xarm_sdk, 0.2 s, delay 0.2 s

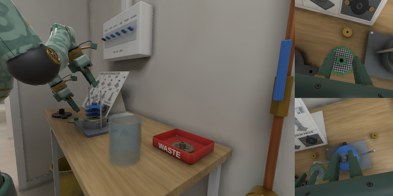R 409 -1 202, 53 0 -85, 0 -100 0, 19. L 374 162 65, 52 0 -85, 0 -100 0, 38. Base. Camera 177 -655 240, 63 77 -14, 78 -63 3
right.set_servo_cartesian([409.2, -0.7, 202.2, 179.7, -31.8, 0.0])
right.set_gripper_position(143)
left.set_servo_cartesian([373.6, 162.0, 64.5, 180.0, -31.3, 0.1])
left.set_gripper_position(292)
base.move(0.0, 0.0, 0.0)

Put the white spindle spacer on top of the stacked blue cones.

right.set_servo_cartesian([412.7, 2.7, 175.8, 180.4, -32.2, -0.1])
right.set_gripper_position(0)
left.set_servo_cartesian([373.9, 162.0, 56.1, 179.9, -31.4, 0.2])
